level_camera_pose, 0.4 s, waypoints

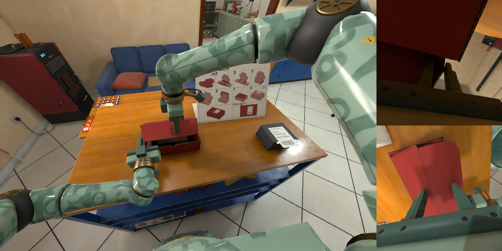R -47 355 343, -1 100 6, 17 6 -98, 53. L -181 420 328, -21 2 98, -97 6 -22, 22. Base. Head -9 47. Camera 532, 0 73 68, 100 0 0
R488589336499600506517506402053 L455605332479502598403506478022 B500500500 E500500

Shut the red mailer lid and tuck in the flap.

R488589336498600506516506401053 L455604325478503598403505478036 E497500
